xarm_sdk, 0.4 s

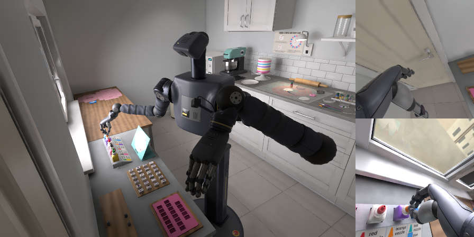R 233 -753 142, 5 -5 -100, 67 -74 7, 6, tips 15 37 123, 23 58 125, 6 56 125, -10 40 63, -21 39 57. L 466 324 474, 0 0 -100, -100 0 0, 96, tips 15 12 123, 21 -106 124, 4 -106 125, -13 -107 122, -28 -104 102. Base. Camera 809 578 860, -64 -63 -44, -67 74 -7
right.set_servo_cartesian([233.5, -752.8, 141.5, 176.2, -0.1, 42.5])
right.set_gripper_position(52)
right.move_thumb(15.4, 36.5, 123.4)
right.move_index(23.3, 58.4, 124.9)
right.move_middle(6.2, 56.3, 124.8)
right.move_ring(-9.6, 39.8, 63.2)
right.move_little(-20.8, 38.9, 57.1)
left.set_servo_cartesian([465.6, 323.7, 474.3, 180.0, 0.0, -90.0])
left.set_gripper_position(850)
left.move_thumb(15.1, 12.0, 123.1)
left.move_index(21.1, -105.7, 124.2)
left.move_middle(4.0, -106.2, 125.3)
left.move_ring(-12.5, -106.9, 121.5)
left.move_little(-28.1, -104.4, 102.2)
base.move(0.0, 0.0, 0.0)

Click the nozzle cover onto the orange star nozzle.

right.set_servo_cartesian([233.9, -751.9, 144.3, 176.2, -0.1, 42.5])
right.set_gripper_position(0)
right.move_thumb(16.1, 44.3, 120.9)
right.move_index(22.4, 53.9, 123.1)
right.move_middle(6.0, 52.4, 123.1)
right.move_ring(-9.5, 39.7, 58.1)
right.move_little(-20.6, 39.7, 53.1)
left.set_servo_cartesian([465.5, 324.1, 474.1, 180.0, 0.0, -90.0])
base.move(0.1, 0.0, 0.0)
